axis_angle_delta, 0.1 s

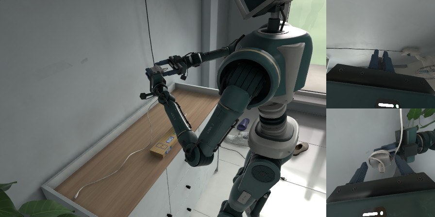R 525 -22 394, 51 86 -1, -82 49 -29, 78. L 567 30 391, 80 -51 31, -26 18 95, 13. Base. Camera -104 895 809, 49 -71 -50, -84 -53 -8

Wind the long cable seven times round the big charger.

right position: 0.0 0.0 0.0
left position: 0.1 0.2 0.1; rotation: -0.98 -0.16 -0.11 0.1; gripper: 0.0
